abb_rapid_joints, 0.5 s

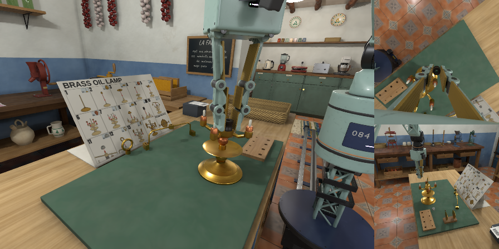R joints 26 43 85 0 50 -71, 820 -386 232, 2 0 -100, 70 -71 1, 22. Torso joints 162. Camera 1181 -260 355, -79 -50 -35, -55 84 3
MoveAbsJ [26.1,43.5,85.4,0.4,50.2,-71.2], vmax, fine, tool0;
g_MoveTo 22.2;
Set_torso [162.1];

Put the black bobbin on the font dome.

MoveAbsJ [31.1,36.2,91.5,0.2,52.4,-76.0], vmax, fine, tool0;
g_MoveTo 14.4;
